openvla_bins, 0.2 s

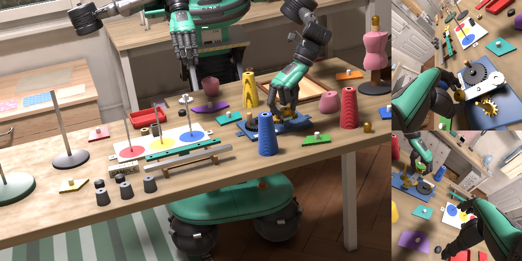R -11 -231 1604, 14 90 41, 10 40 -91, 96, tips 15 -12 123, 21 106 124, 4 106 125, -13 107 122, -28 104 102. L 252 -62 1475, 14 90 41, 92 -27 29, 32, tips 14 -23 124, 24 -70 125, 6 -70 125, -10 -40 61, -21 -40 54. Camera 671, -14 -90 -42

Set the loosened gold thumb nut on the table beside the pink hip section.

128 128 128 128 128 128 255 128 128 128 128 128 128 128 128 128 128 128 128 128 128 128 128 128 128 128 128 128 86 128 128 128 128 128 128 128 128 128 128 128 128 128 128 131
